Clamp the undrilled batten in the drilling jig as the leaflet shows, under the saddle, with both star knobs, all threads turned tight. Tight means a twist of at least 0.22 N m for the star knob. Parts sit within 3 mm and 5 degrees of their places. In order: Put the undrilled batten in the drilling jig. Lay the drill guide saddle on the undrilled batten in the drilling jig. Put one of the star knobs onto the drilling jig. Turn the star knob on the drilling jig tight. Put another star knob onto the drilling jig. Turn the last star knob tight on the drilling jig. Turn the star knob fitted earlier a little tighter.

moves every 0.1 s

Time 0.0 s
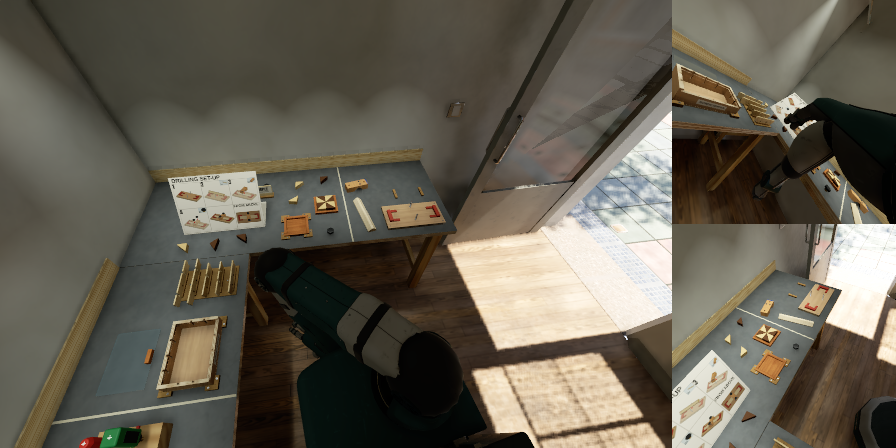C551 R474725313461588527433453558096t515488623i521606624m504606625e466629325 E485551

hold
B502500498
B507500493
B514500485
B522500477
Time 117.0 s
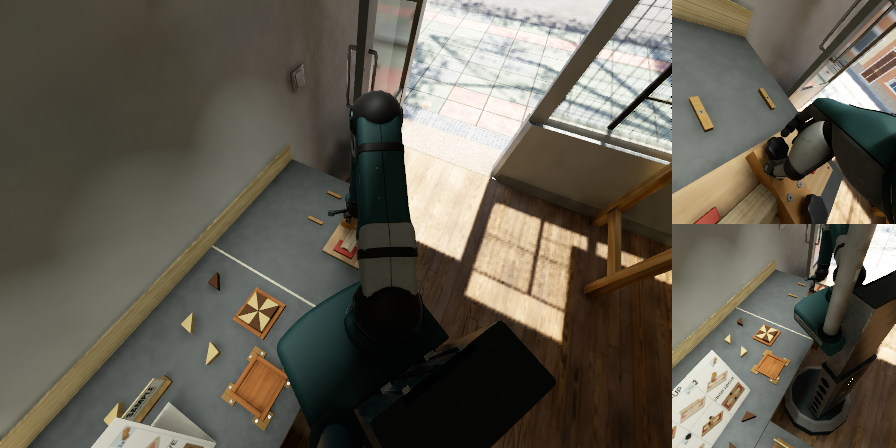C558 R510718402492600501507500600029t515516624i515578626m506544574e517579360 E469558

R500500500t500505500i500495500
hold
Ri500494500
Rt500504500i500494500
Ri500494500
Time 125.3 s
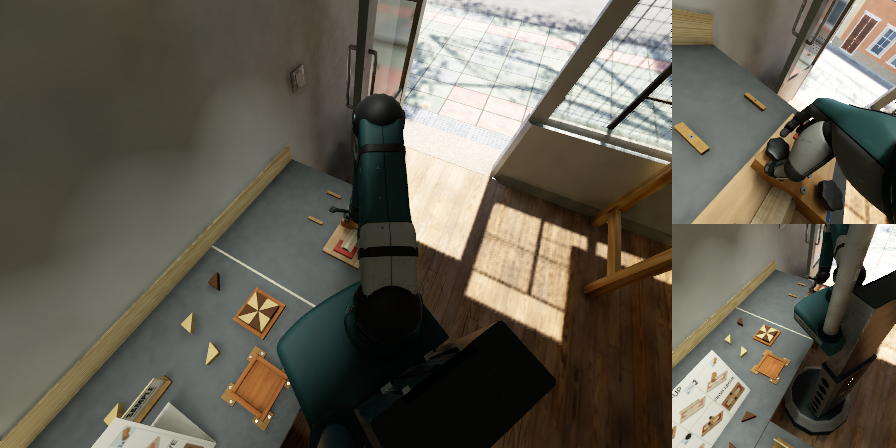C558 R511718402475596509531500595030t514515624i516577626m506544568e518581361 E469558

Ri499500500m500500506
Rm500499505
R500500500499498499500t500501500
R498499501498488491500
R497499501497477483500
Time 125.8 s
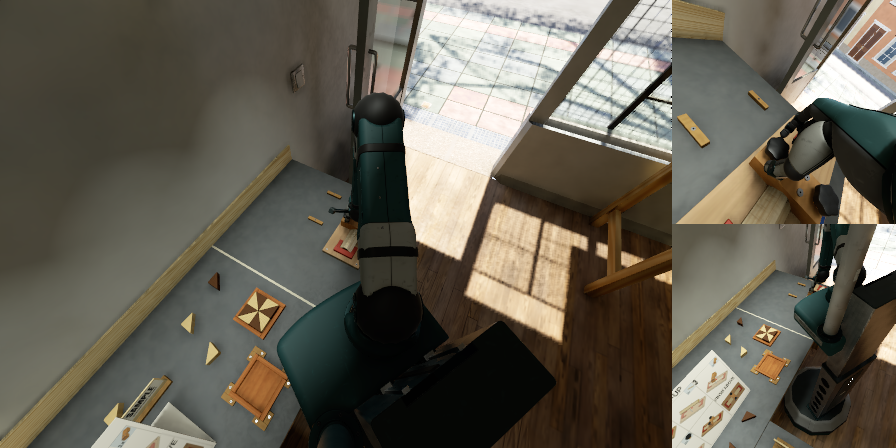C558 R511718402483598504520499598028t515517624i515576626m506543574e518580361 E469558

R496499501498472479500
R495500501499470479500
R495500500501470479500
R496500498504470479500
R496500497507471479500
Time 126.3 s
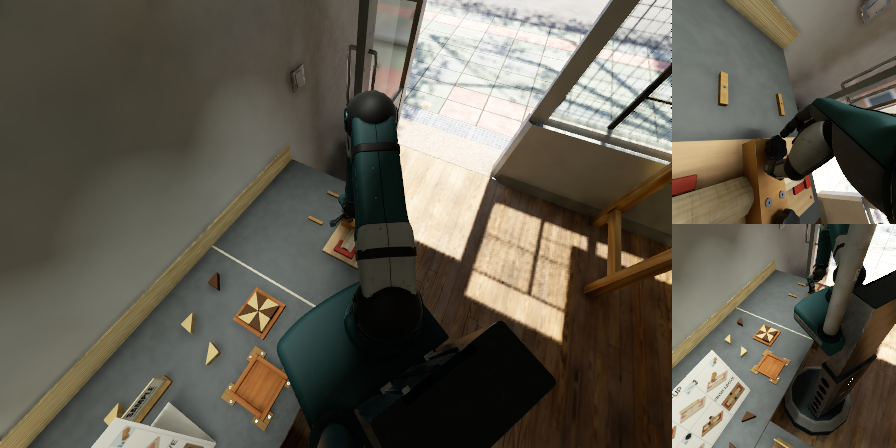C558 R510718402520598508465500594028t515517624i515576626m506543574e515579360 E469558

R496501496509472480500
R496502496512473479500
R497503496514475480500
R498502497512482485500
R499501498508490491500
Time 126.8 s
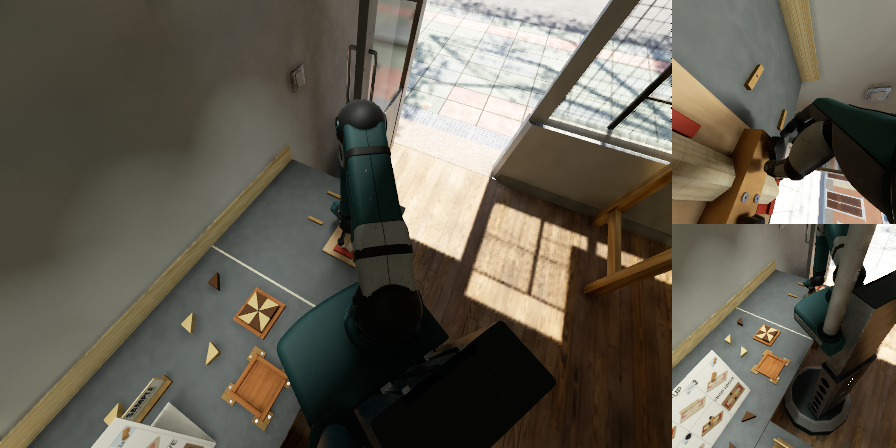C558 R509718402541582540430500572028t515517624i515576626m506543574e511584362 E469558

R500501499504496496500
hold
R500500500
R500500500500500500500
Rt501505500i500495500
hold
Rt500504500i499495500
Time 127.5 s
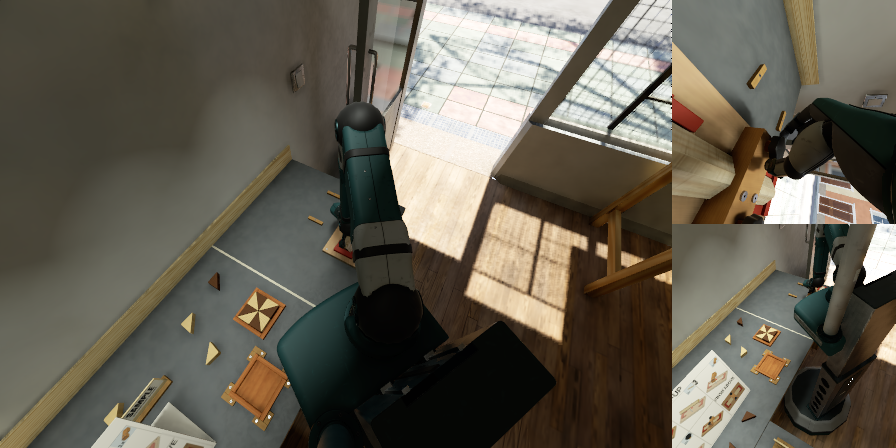C558 R509719402542580542429500570023t515520624i515573626m506543574e510586362 E469558

Rt500503500i500494500
Rt500503500i500494500
Rt500504500i500494500
Ri500494499
Rt501514497i502484495m500500498
Rt502525493i504475491m500500497
Rt503528491i505473489m500500497
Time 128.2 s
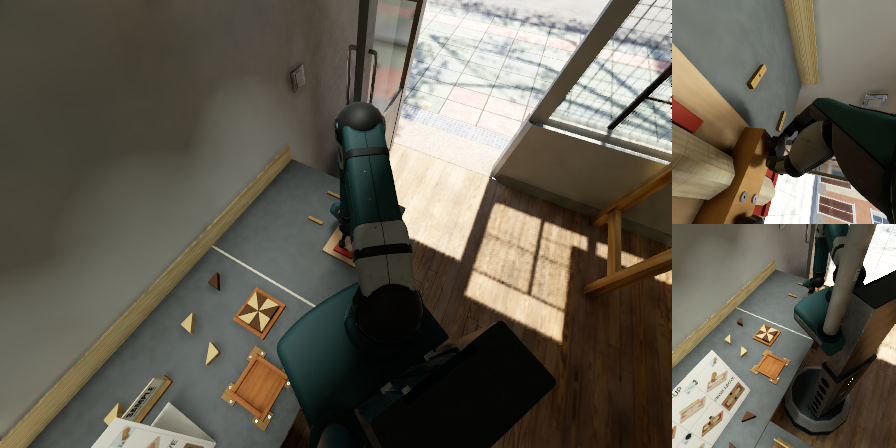C558 R509719402542580542429500570017t515523624i515566625m506543572e510586362 E469558

Rt503529491i505472489m500500497
Ri503472489m500500497
Rm500500497
Rt501529490m500500497
hold
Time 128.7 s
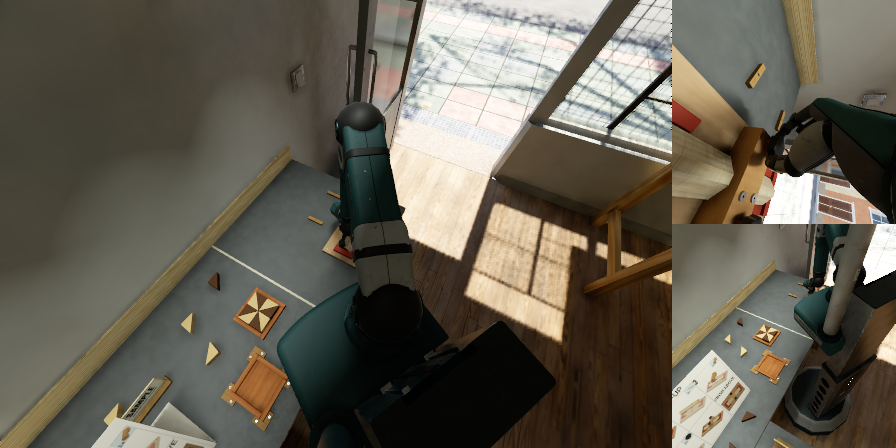C558 R510718402542580543429499570016t516524624i521565626m506543567e510586362 E469558

Rt503529490m500500497
R500500499498501501500
R500500500494506506500
R501499501490512511500t504529490m500501498
R501499502488516514500
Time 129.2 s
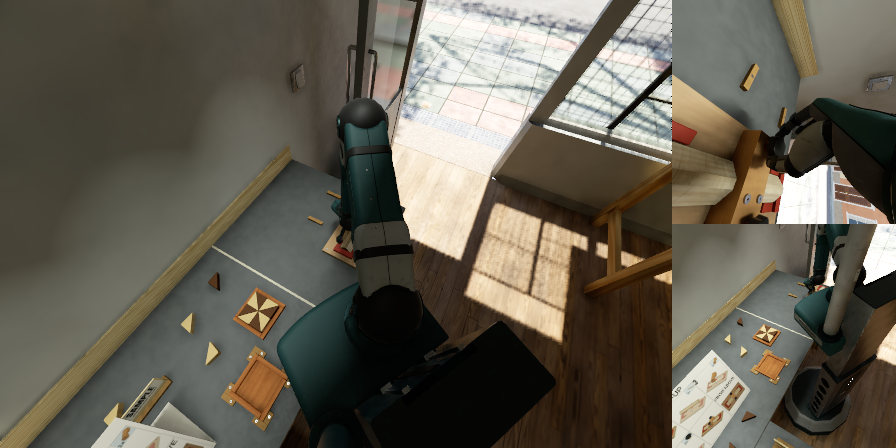C558 R509718402537588530438499578016t514524624i521565626m506544564e511583361 E469558

R502499502489518515500
R502498502490519515500t508529490m500501499
R503498502491520514500t511530490
R503498502492520515500
R504498501494521514500t516530490
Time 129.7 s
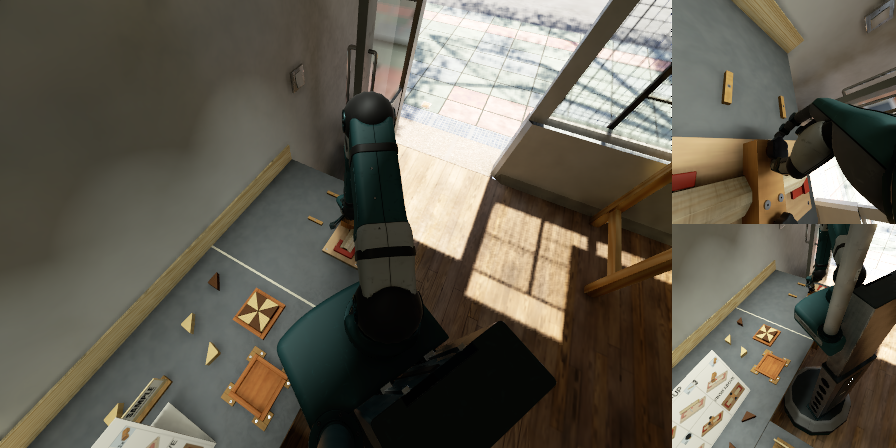C558 R509719402517598507469499595016t507523624i522563625m506545562e513579360 E469558

R505498501496522515500
R505498500496522515500t521531489i498474488
R505498500497522515500
R506498500499522515500t523531489i500474489
R507498499501522515500i504476491
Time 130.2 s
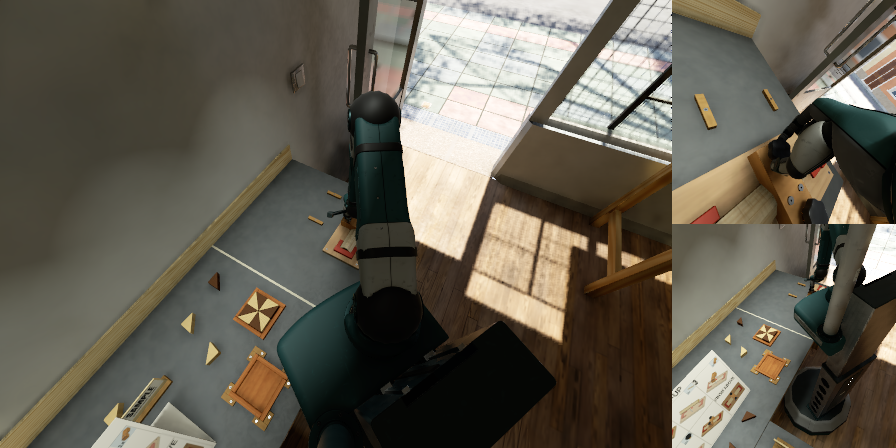C558 R509719402492600501506500600017t508523624i516565625m506545562e516579360 E469558

R507499499502522515500
R506499499503522516500i504474490
R506500498504522516500
R506500498506521516500
R505500498507520516500t520529490i501471488
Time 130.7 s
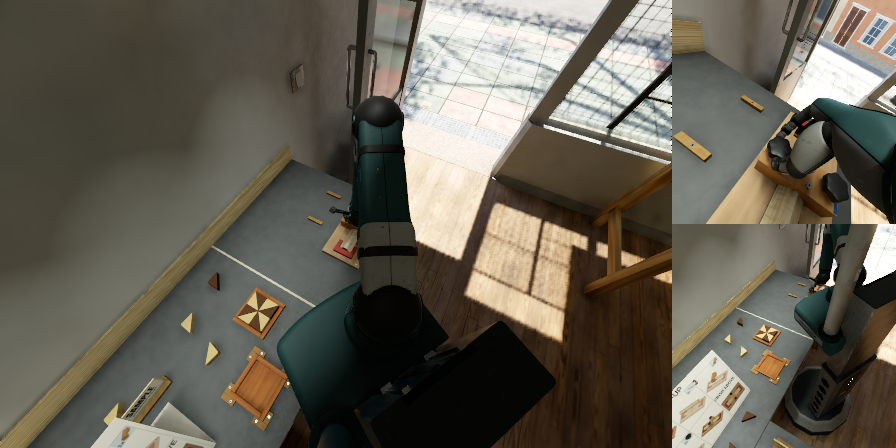C558 R510719401467593515541500591015t508526623i521567626m506545562e518582362 E469558

R504500499506515512500
R503499501504509507500i497468485
Ri489469485
R501499503502502501500
Ri500470487
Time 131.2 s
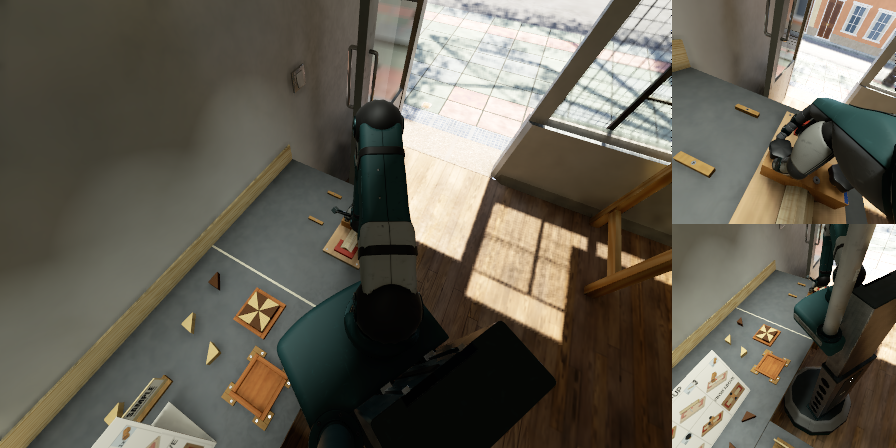C558 R510718402461589523550500586015t506525623i519565626m506545562e519585363 E469558

R504501500500502501500i501472488
Rt522530490i502474489
R505501499
Rt512523494i500477491
R504501498t506509499i503491498
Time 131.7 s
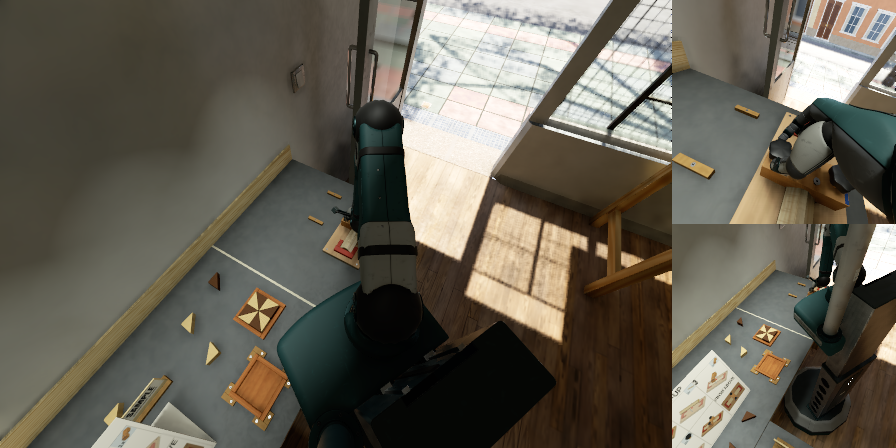C558 R510718402461589524551499586017t508523624i515565625m506545562e519585363 E469558

Rt501500500i505501501
Rt501498500i505503501
Rt500496499i503505500
Rt503491500i500511499m500499505
Rt505494500i497510499m500498507
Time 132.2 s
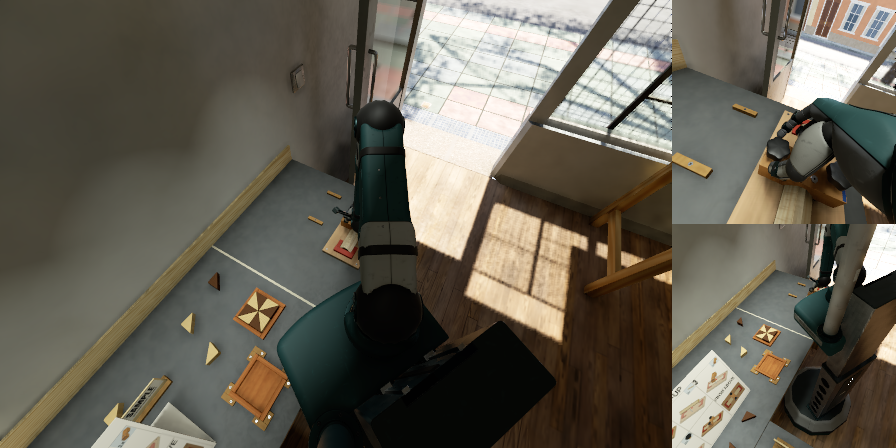C558 R511718402461589524552500586025t509518623i520571626m506545563e520585363 E469558

Rt505497501i496506500m500499508
Rt503501501i496501500m500500506
Rt502501501m500500505
R501498500500499499500
R503488498500495494500
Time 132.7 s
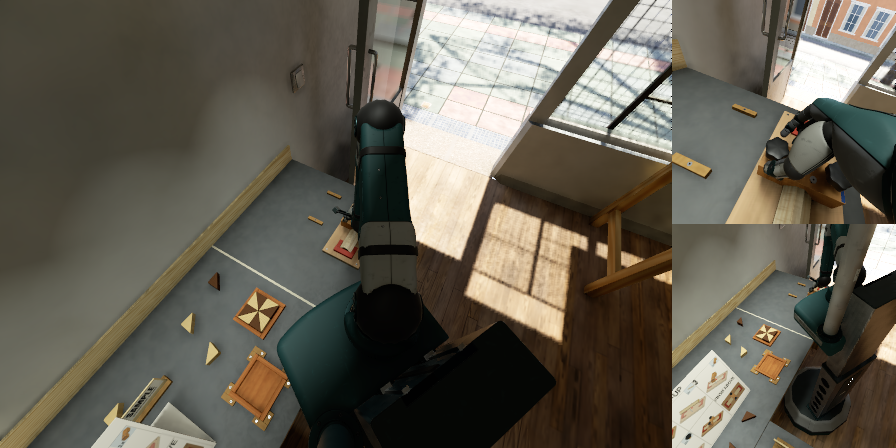C558 R511718402462589523551499586030t515516625i515577626m506543574e520585362 E469558

R506479496500490489500
R510483494500483482500
R512493491500478476500
R513499490500476474500
R513500491500476474500
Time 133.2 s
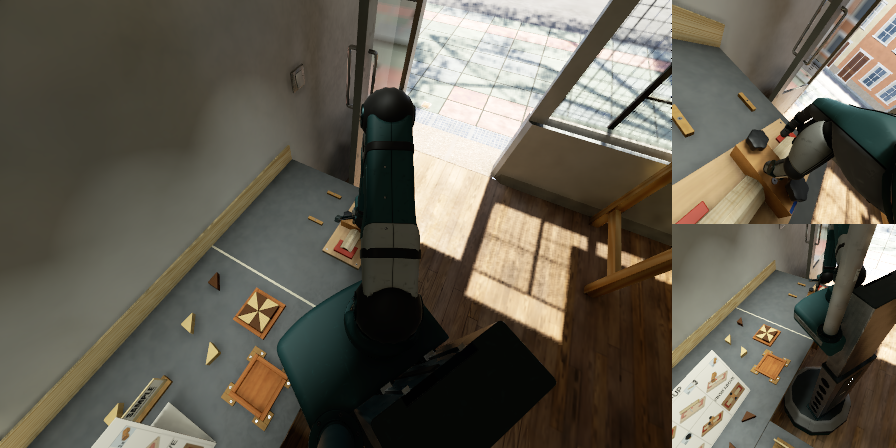C558 R518712397492598515514486598029t515516625i515577626m506543574e522577359 E469558

R513500490500476475500
R513500489500476474500
R513500489500476474500
R514501489499476474500
R514503489499477475500
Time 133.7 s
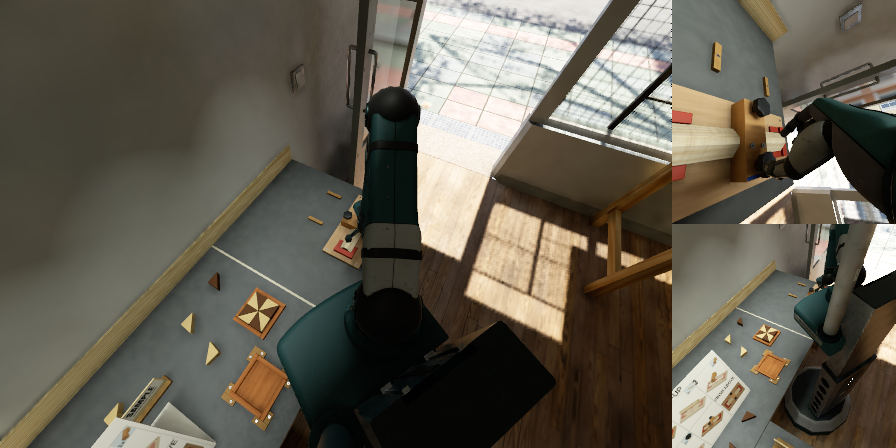C558 R527712392531593520465492593029t515516625i515577626m506543574e524576359 E469558

R513506490499479477500
R508512494499487485500
R503516498500495494500
R501513499
R500507500500500500500
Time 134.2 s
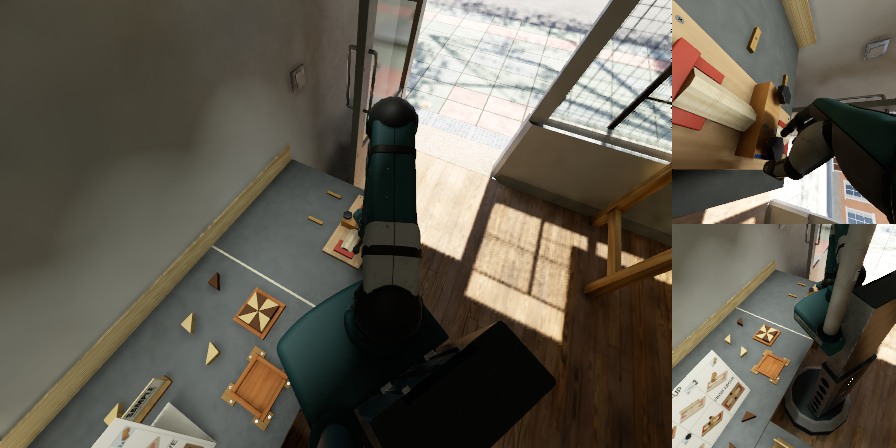C558 R530718390544586526449500586029t515516625i515577626m506543574e525583361 E469558

hold
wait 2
Rt501506500i500495500
hold
Rt500506500i500494500
Rt500505500i500494500
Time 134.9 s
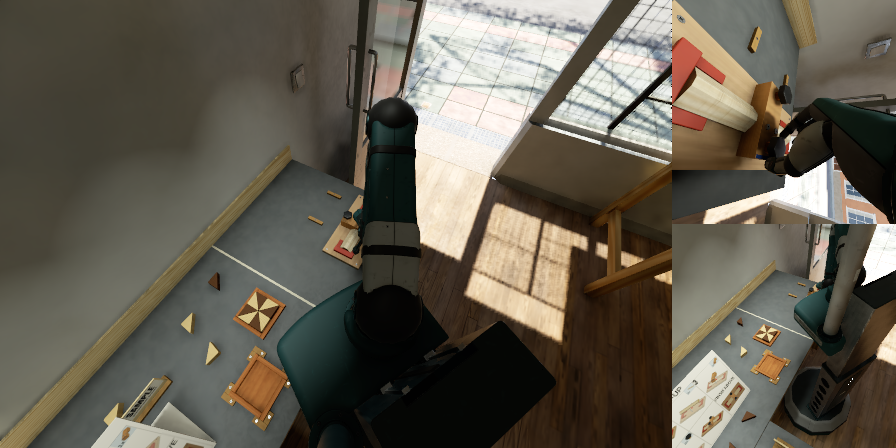C558 R530718390544586526450500586022t515521625i515572626m506543574e525583362 E469558

Rt500505500i500494500
Rt500500499i500494500
Rt500503499i500498499
Rt501513497i501488497m500500499
Rt502524494i503479493m500500497
Rt503531490i504473489
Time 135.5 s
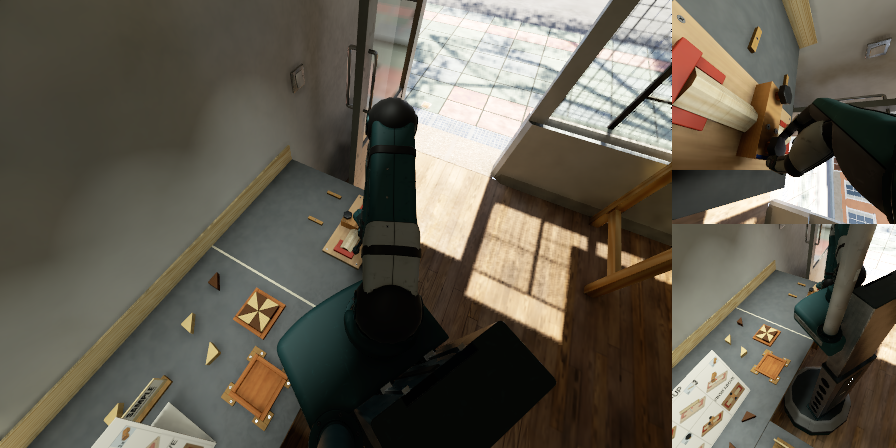C558 R530718390544586526450500586016t515524624i516566625m507543572e525583362 E469558

Rm500500497
Ri504473490m500500497
Rm500500497
Rm500500497
hold
Rm500500497
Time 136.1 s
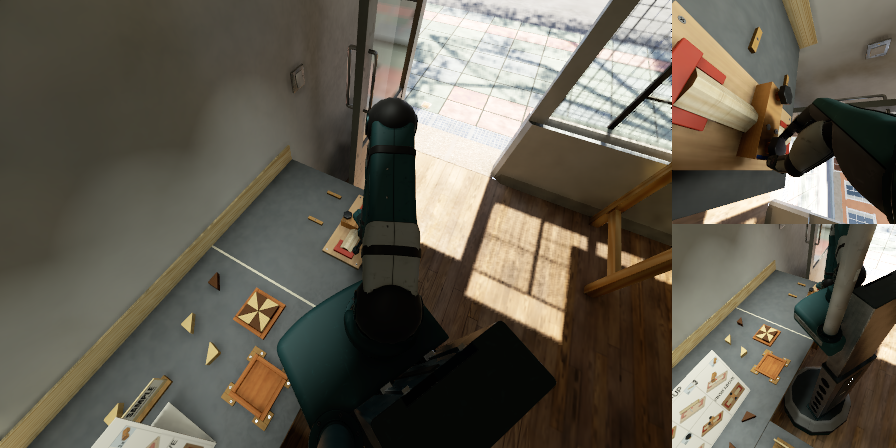C558 R530719390544586526449500586016t515524624i515566625m507543567e525583362 E469558

R501499501499504503500
R502499502496511509500m500500497
R503498503494516514500
R504498503494518515500
R505498502495519515500t508530490m500501499
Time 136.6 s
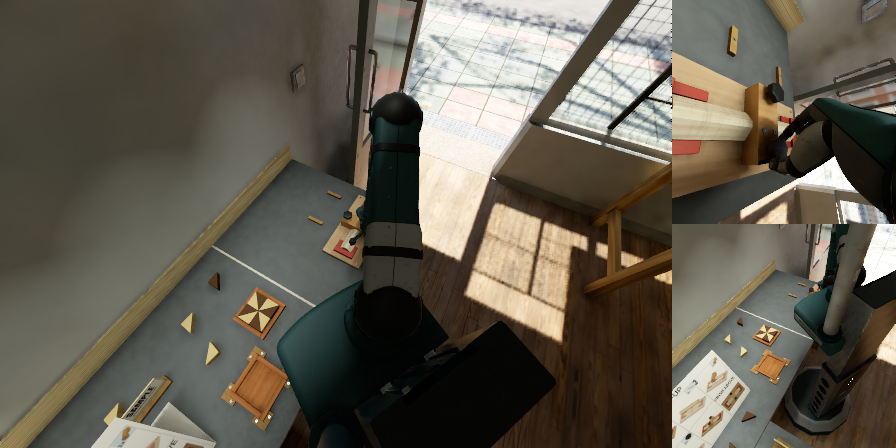C558 R530719390530595510470499595016t509523624i515565625m507544564e526580360 E469558

R505498502496520515500
R506498501496521515500
R507498500497521514500t515532490i504476491
R508498500499521514500
R509498499500521514500t522532490m500501500
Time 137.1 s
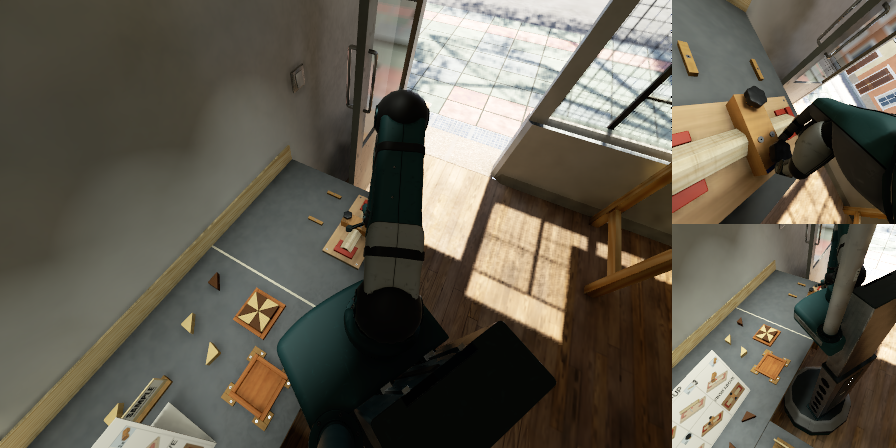C558 R529719390505600501505499600015t499524623i515564625m507544563e529578359 E469558

R509499498500518511500
R509499498499513508500t528532490
R509499498499508504500
Rt531532490i503478491
hold
hold
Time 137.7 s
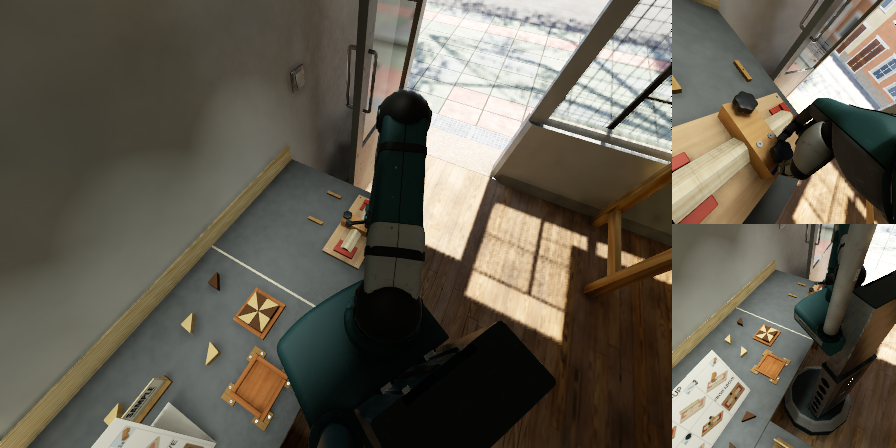C558 R529718391495600502519499598014t497525622i517563625m507545563e530578359 E469558

Rt514517498i500489497
Rt499500500i499500500
Rt500497500i500502500
Rt501495500i500504500
Rt507489501i499511500m500499503
Rt513489502i498516500m500499506
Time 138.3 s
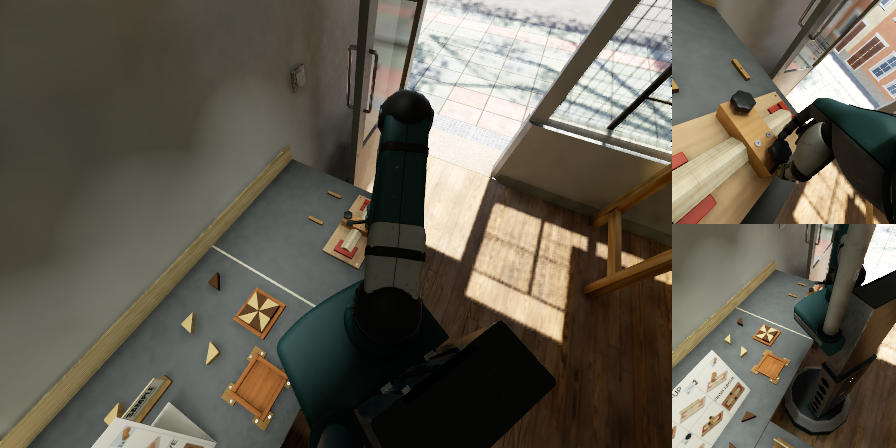C558 R530718390495600501520500598023t497519622i517570625m507545564e531578359 E469558

Rt514494502i498513500
Rt511499501i499504500m499500506
Rt507501501m499499505
Rm500499504
Rt503501500m500500503
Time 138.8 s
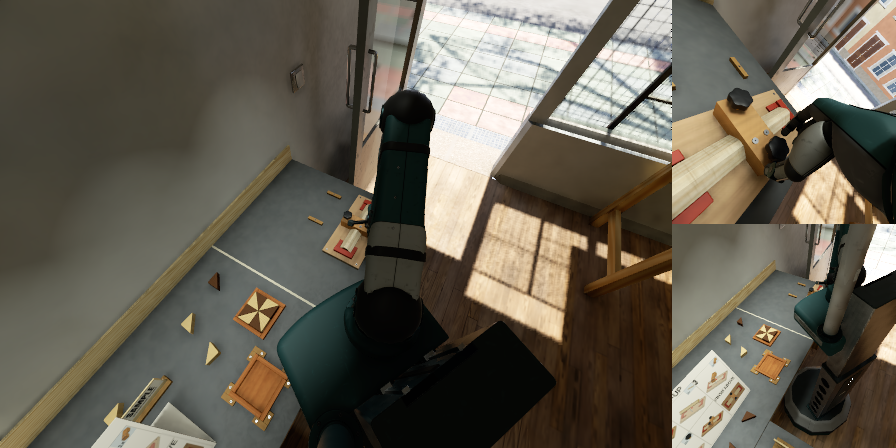C558 R531718390495600501521500598033t513514624i515580625m506543573e531578359 E469558

hold
R500496500
R500490500
R500482499
R500475499
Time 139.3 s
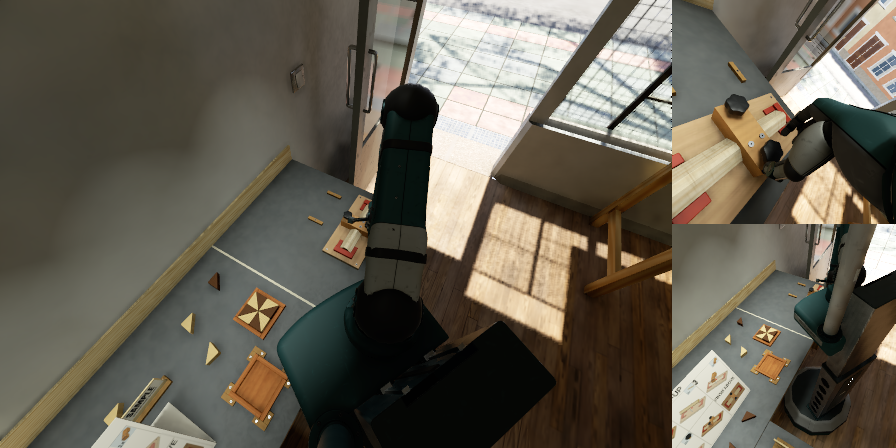C558 R531713390495600501521500598032t515514624i515580625m506544574e531574357 E469558

R500465500
R500454500
R500456500
R499470499
R499485500
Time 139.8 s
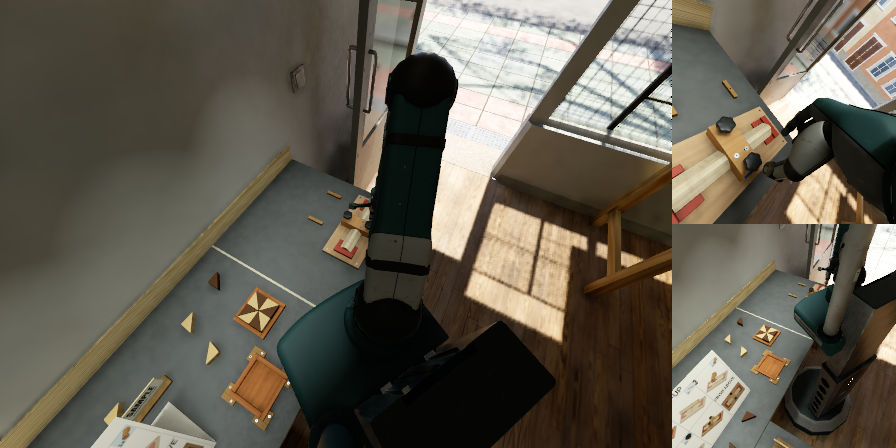C558 R531695390495600501521500598032t515514624i515580625m506544574e529556345 E469558

R500495501
hold
hold
hold
hold
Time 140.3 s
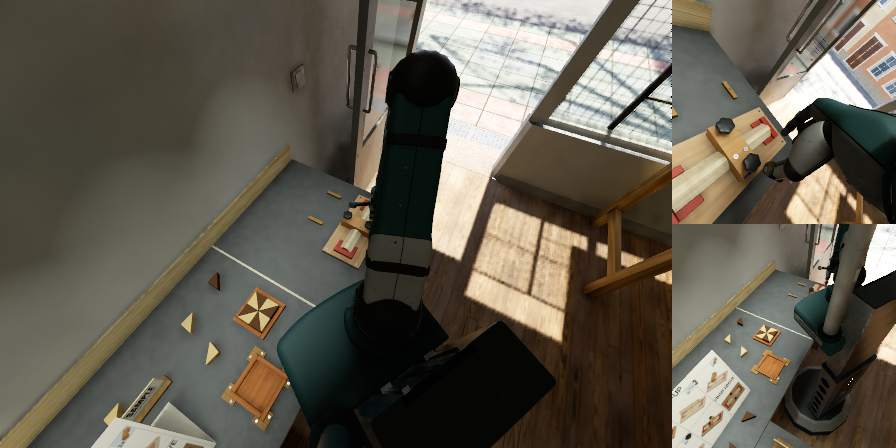C558 R531693390495600501521500598032t515514624i515580625m506544574e529555343 E469558

hold
hold
hold
hold
hold
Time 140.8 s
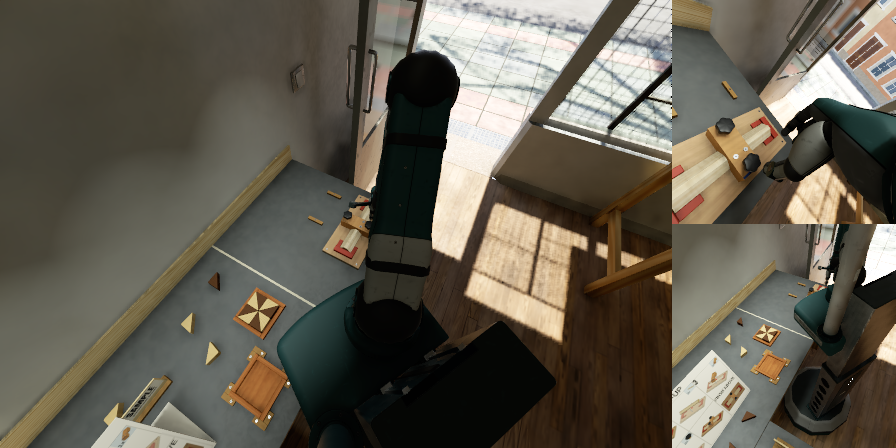C558 R531693390495600501521500598032t515514624i515580625m506544574e529555343 E469558

done
